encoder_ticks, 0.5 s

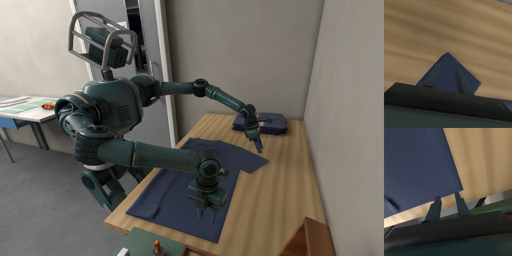R joints 94 34 -112 67 -79 75 -50, 568 -258 876, -4 -1 -100, 99 -16 -3, 33. L joints 90 24 -115 49 -81 52 24, 687 245 871, 35 -3 -93, -2 -100 2, 38. Torso joints 385. Base. Camera 731 -698 1402, -37 84 -40, 92 38 -6
3112,2432,773,2809,1153,2901,1479,33,3077,2324,739,2604,1132,2641,2326,38,385,0,0,2048

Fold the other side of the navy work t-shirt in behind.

3080,2405,788,2741,1150,2877,1346,33,3030,2274,764,2496,1141,2605,2223,34,385,0,0,2048
